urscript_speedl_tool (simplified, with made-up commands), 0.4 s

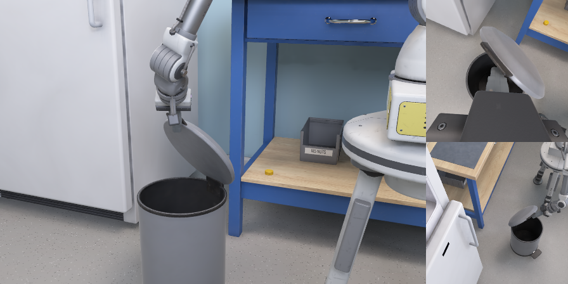R -92 307 1072, 0 76 65, 100 1 0, 0. Camera 607, 0 31 95, 100 0 0

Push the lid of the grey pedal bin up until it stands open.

speedl(in_tool([0.151, 0.129, 0.010, -0.15, -0.33, 0.23]), a=5)
rq_move(255)
